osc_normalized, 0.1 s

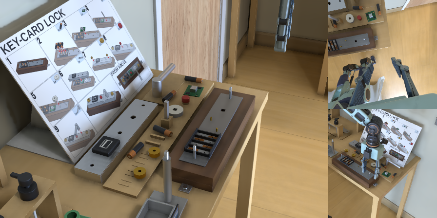R 231 -426 198, 0 0 -100, -12 -99 0, 64. Base. Camera 282 592 668, 19 -80 -56, -98 -21 -3

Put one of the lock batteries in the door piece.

[0.145, 0.013, -0.062, 0.002, 0.004, -0.038, 0.07, 0.000, 0.000, 0.000]
